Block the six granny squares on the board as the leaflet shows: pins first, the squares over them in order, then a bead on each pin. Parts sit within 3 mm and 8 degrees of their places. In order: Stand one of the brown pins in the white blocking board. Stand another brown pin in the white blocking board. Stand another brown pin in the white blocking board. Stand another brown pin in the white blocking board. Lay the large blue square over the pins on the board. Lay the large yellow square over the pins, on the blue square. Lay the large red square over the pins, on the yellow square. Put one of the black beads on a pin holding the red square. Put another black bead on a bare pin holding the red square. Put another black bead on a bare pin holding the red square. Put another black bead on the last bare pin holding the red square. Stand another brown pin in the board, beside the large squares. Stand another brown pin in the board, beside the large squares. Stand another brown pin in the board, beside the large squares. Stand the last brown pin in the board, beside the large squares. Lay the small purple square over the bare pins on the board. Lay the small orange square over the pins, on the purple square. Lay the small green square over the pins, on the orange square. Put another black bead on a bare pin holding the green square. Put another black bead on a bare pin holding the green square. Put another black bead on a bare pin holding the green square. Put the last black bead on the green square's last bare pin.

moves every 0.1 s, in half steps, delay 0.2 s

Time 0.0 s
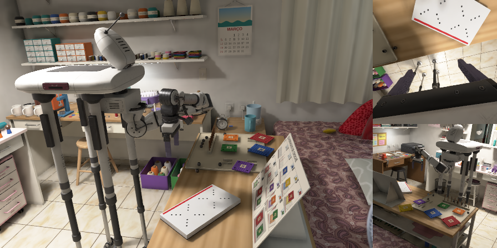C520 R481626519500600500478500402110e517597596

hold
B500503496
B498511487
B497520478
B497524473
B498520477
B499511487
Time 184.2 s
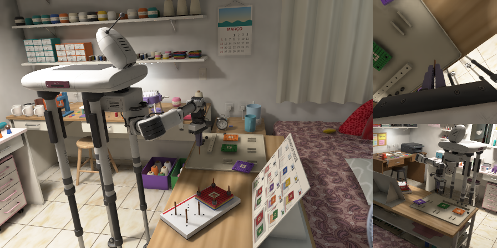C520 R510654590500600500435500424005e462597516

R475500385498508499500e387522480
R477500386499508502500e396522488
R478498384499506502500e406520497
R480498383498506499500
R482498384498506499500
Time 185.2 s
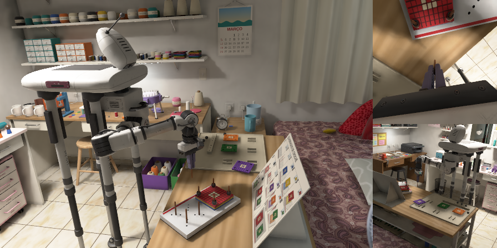C520 R499653529500600501426500432005e413610510

R489502382498502499500e485468509
R489502382498502499500e491480505
R489506389498502499500e503502499
R492514412e510510496
R496518438e508508497
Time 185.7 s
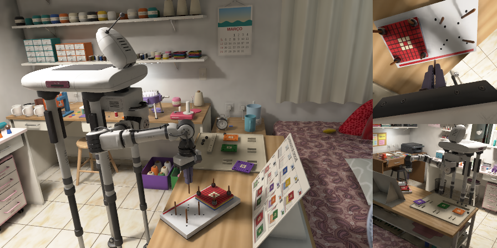C520 R496653498500600500425500433005e407607511

R499514467
hold
hold
hold
hold
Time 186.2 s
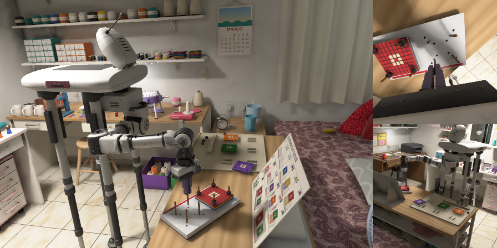C520 R495656486500600500425500434005e408609511

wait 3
R500510504502500501500
R499518506503500499500
R500522504
R499518502
R499518502
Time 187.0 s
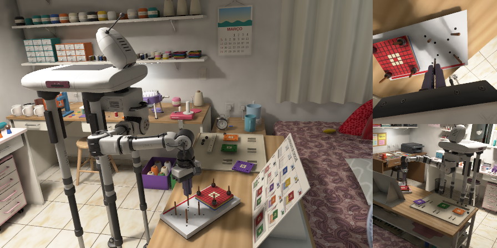C520 R495659487501600501425501434005e408610511

R500520500
R500522500
R500520500
R500512500
hold
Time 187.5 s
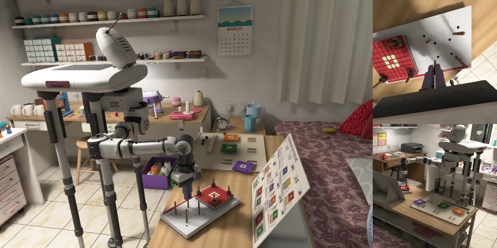C520 R495664488500600501425501434005e407613510

hold
R500500500502500501515
hold
hold
hold
hold
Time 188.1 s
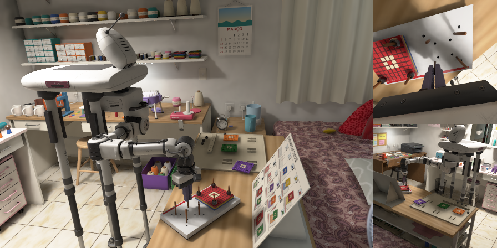C520 R495665488500600501425501434005e407614510

hold
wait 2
R500476500
R503452503500500500540e504472502
R515440526500498500540e506464502
R527446553500496500540e515470500
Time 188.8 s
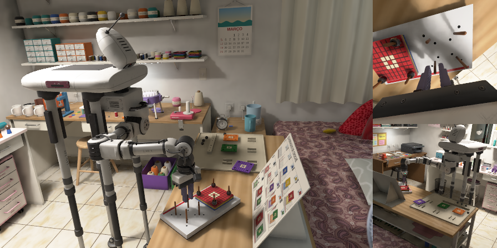C520 R495663488500600502425501434020e407614510

R540466580503492499540e523484497
R549488595503490499540e533490494
R553504601503490499540e543496492
R554510602502490501540e547496492
R555514600503490499540e558502492
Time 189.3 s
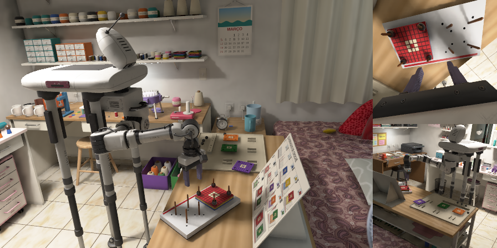C520 R503652503501600502429502430060e412607510

R559514597503490499530e566504493
R565514593503490499500e576502495
R568514590503488499500e585502499
R574514586503490499500e588502503
R578516581503490499500e596506509
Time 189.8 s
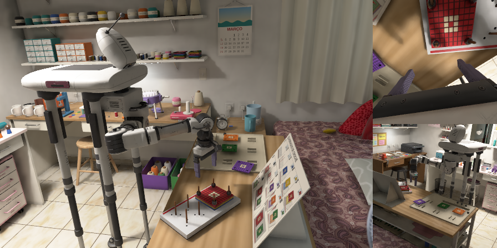C520 R518656529501600504435503424108e429607508

R583514575503490499500e600508515
R587514572503490499500e602506522
R589514571503490499500e603508529
R590516569503490499500e600506536
R589520566503490499500
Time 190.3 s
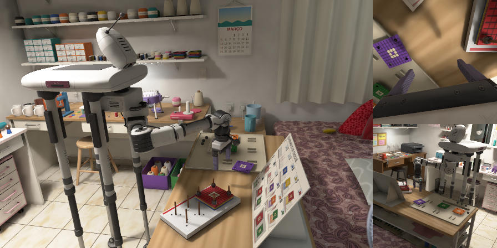C520 R538659550500600506443505418108e455608511

R584522562501490498500
R568524549501492498500
R547526533501496498500
R524518515
hold
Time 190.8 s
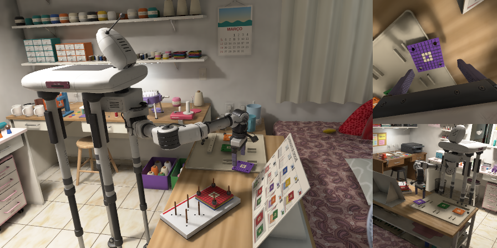C520 R560665567499600508450506414108e479611522

hold
hold
hold
hold
hold
hold
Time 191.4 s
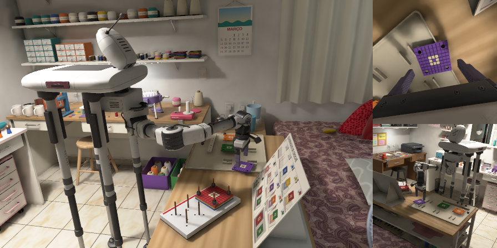C520 R563667569500600508450507413108e482613524

R499520502499498497494e497504497
R500540504e497512497
R501544503498498499500
R501536503498498499504
R501518503
hold
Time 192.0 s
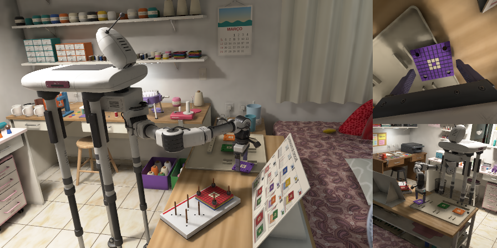C520 R563674570501600507452506413102e482615523

R500500500
R500500500500500500483
hold
hold
hold
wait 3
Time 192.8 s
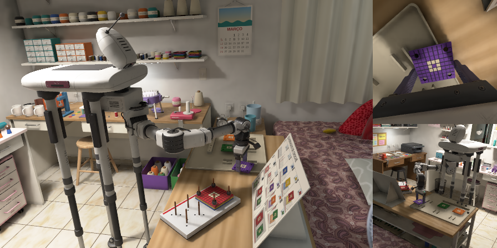C520 R563676570502600506452506413090e482616523

hold
R499478497
R498452495
R486428483500502500500e483460493
R473418467500504500500e468458484
R456426444499506502500e446464473
R444444428499508502500e434472467
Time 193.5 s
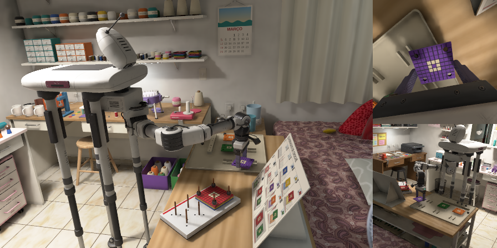C520 R562667568502600506452506413090e480612523

R437460419499510502500e425480466
R434470415499510502500e418486467
R433482413497508501500e417492471
R431488412497508501500e417494475
R431492412499510502500e415496479
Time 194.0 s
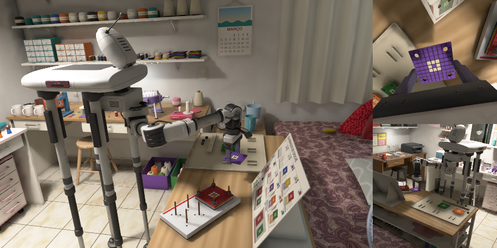C520 R548653550502600506445506417090e462605514

R431494412499510502500
R431498412497510503500
R429500411497510503500
R431502412497510501500e422504495
R431504412499510502500e426500499
